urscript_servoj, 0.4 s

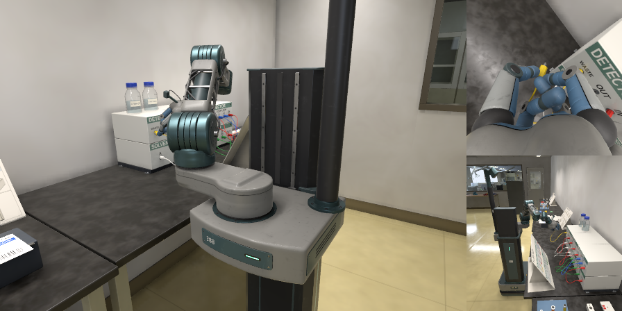R joints 93 61 38 80 -70 43 71, -193 -556 1002, 39 -57 -72, -92 -30 -26, 0, tips 0 -25 160, 7 0 150, 0 -12 139, 23 0 98. Torso joints 576. Base. Camera 607 357 1250, -78 -55 -29, -57 82 -2
servoj([1.6288, 1.0713, 0.6646, 1.4045, -1.2244, 0.7537, 1.2478])
rq_move(255)
set_thumb([0.000, -0.025, 0.160])
set_index([0.007, 0.000, 0.150])
set_middle([0.000, -0.012, 0.139])
set_ring([0.023, 0.000, 0.098])
set_torso([0.576])
set_base([0.000, 0.000, 0.0000])

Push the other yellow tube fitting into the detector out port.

servoj([1.7915, 0.9279, 0.6958, 1.2413, -1.1902, 0.7213, 1.4503])
set_thumb([0.000, 0.004, 0.145])
set_index([-0.008, 0.000, 0.139])
set_middle([0.000, -0.006, 0.144])
set_base([0.000, 0.000, -0.0002])
